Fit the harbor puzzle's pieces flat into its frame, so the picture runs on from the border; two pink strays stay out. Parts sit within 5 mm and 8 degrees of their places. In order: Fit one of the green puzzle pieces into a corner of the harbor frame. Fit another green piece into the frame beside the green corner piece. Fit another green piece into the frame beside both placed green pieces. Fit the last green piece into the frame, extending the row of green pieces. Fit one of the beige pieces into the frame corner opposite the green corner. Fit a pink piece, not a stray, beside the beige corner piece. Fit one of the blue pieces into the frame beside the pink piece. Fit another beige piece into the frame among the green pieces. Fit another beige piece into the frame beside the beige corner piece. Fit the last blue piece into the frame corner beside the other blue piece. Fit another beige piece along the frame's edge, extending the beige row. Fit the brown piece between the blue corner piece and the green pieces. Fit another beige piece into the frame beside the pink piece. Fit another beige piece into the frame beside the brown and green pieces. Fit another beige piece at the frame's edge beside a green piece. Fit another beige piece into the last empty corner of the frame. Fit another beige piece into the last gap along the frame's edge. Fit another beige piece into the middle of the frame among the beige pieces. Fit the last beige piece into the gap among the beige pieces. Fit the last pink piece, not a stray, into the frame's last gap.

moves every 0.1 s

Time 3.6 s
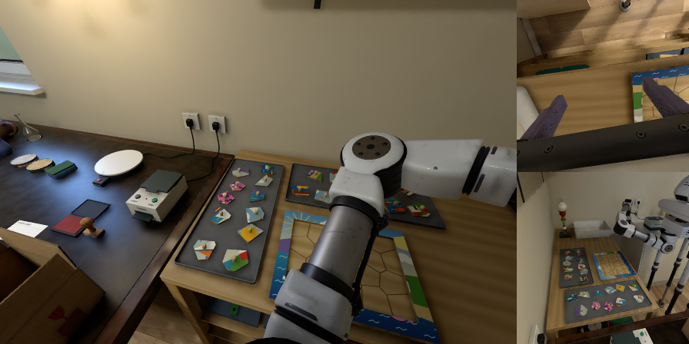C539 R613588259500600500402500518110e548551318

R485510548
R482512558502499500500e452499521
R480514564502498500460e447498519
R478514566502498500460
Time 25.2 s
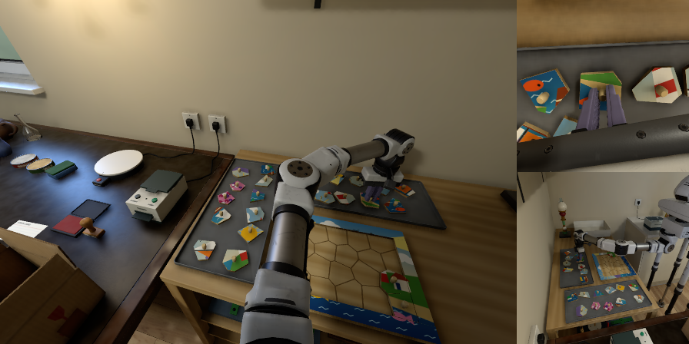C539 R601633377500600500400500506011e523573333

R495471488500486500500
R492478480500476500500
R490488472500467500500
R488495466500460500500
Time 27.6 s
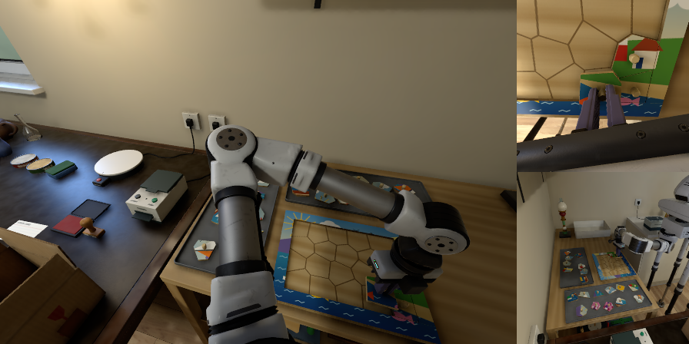C539 R574628299500600500600500502011e490553329

R500507498
hold
hold
hold
R500507500
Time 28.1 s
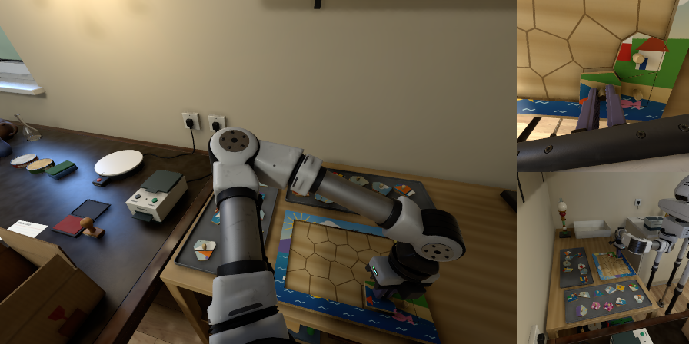C539 R574630298500600500600500505011e490554330

R500514501500501500500
R500514500
R501508499
hold
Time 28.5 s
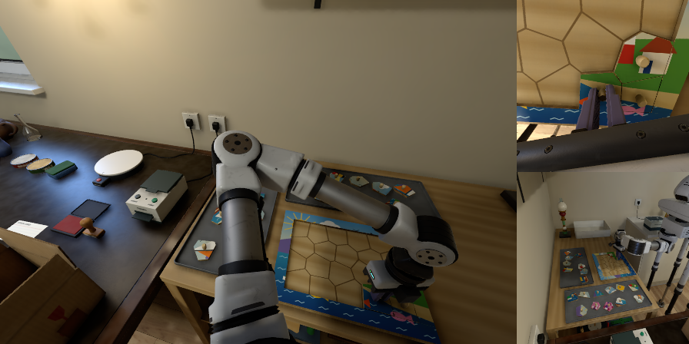C539 R574635298500600500600500504011e491556330

hold
hold
hold
hold
R500500500500500500516
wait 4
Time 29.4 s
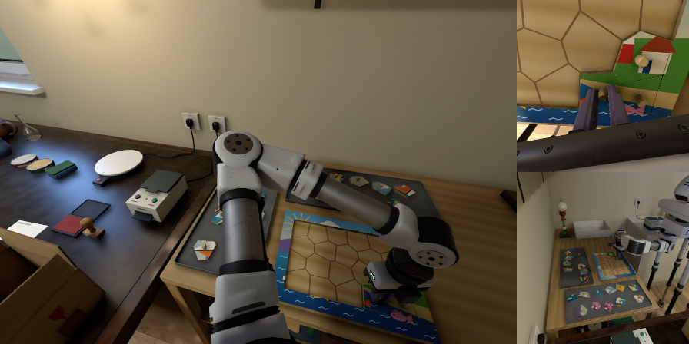C539 R574635298500600500600500504023e492556331

hold
R500494500
R500484500
R502477504
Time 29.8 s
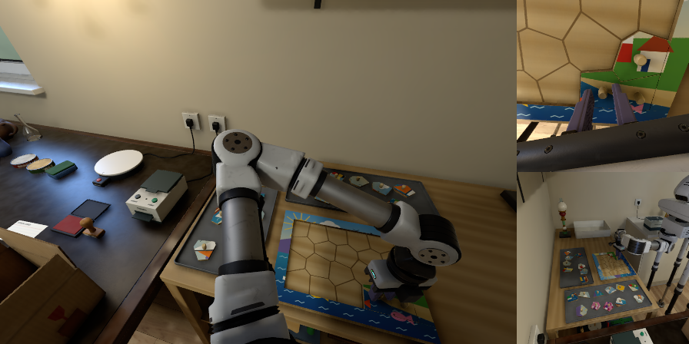C539 R574632298500600500600500504027e491555330

R507477511
R515483522500499500500
R522489533
R528494542500498500500
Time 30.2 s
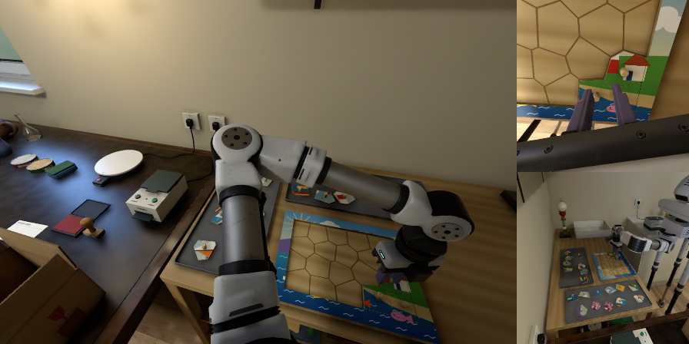C539 R579625306500600500600500505027e493553330

R532495549500498500500
R534496552500498500500
R535496553500498500500
R535498552501498500500
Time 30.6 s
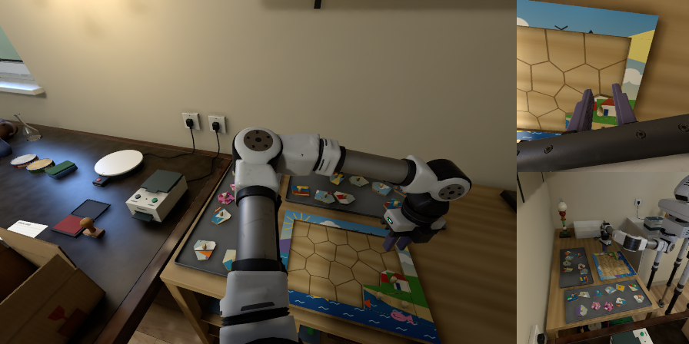C539 R592623327500600499600500508027e503555331

R535499552501498500500
R535501553
R535502554501498499500
R535504553501498499500
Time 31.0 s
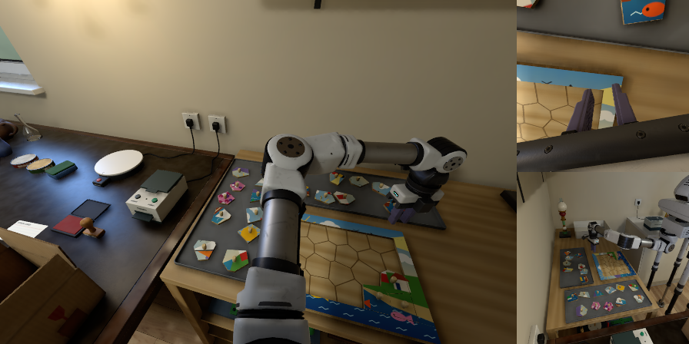C539 R606623348500600499599500511027e518559331

R535505553501498500500
R533505549501498500500
R529505543
R522506533
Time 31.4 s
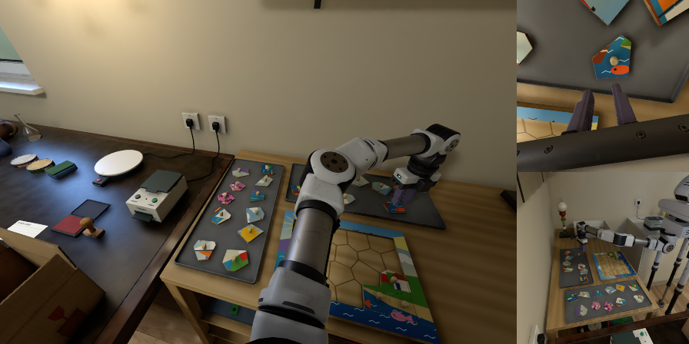C539 R619625367499600499599501513027e538566327

R515507522501499500500
R509506513
hold
hold
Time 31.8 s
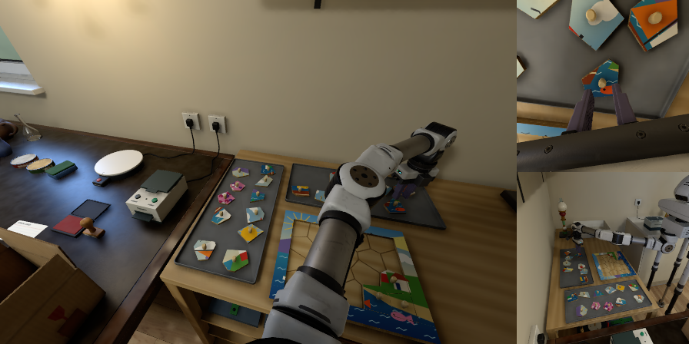C539 R623627374499600500599501514027e549569323

hold
R500511500
R499522500
R499526500
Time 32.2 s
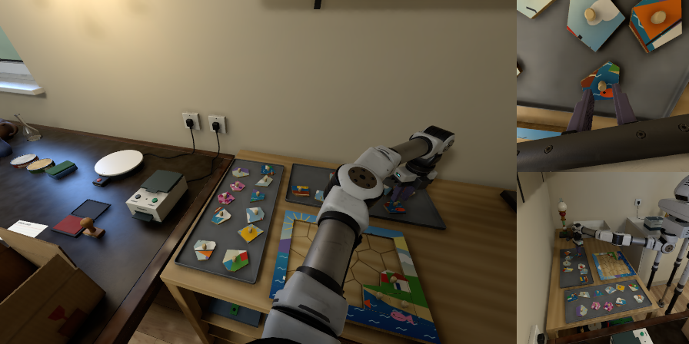C539 R623631374499600500599501514027e548571323

R499520500500500499473
R500511499
hold
hold
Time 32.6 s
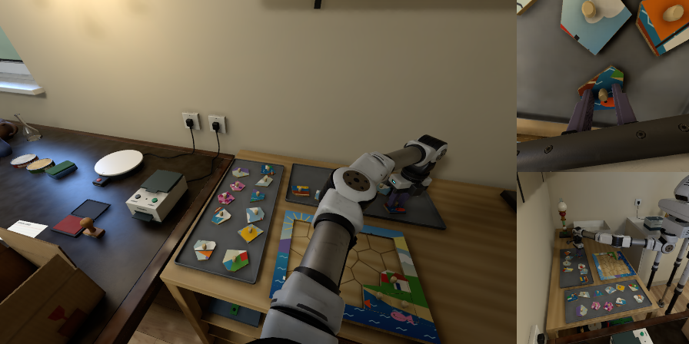C539 R623637373500600500599500514027e547574324

hold
R500500500
R500498500
R500490500
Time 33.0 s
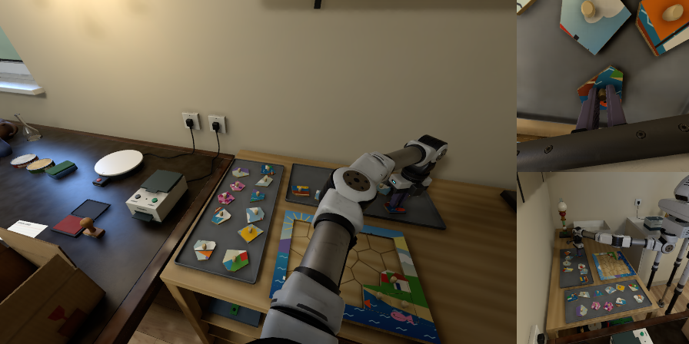C539 R623636373500600500599500514011e547574324

R499480499
R494472493
R486470485500501500500
R476477474500503500500
